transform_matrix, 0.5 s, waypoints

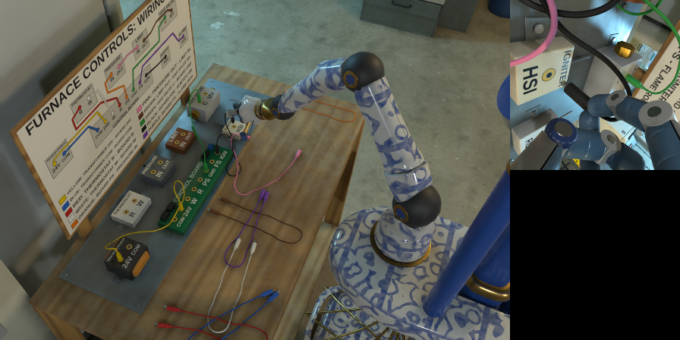R 673 -237 935, 76 -21 -61, 57 -21 79, 13, tips 0 28 102, 7 -2 141, -8 -1 141. Base. Camera 127 798 2071, 26 -58 -77, -91 -42 1
matrix: 0.297 0.572 0.765 0.673 0.954 -0.208 -0.215 -0.237 0.036 0.793 -0.608 0.935; gripper: 0.013; thumb: 0.000 0.028 0.102; index: 0.007 -0.002 0.141; middle: -0.008 -0.001 0.141
base: 0.000 0.000 0.000

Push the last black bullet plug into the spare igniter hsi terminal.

matrix: 0.296 0.576 0.762 0.674 0.955 -0.192 -0.227 -0.240 0.016 0.795 -0.607 0.926; gripper: 0.014; thumb: 0.000 0.028 0.101; index: -0.008 -0.002 0.133; middle: 0.008 -0.004 0.132
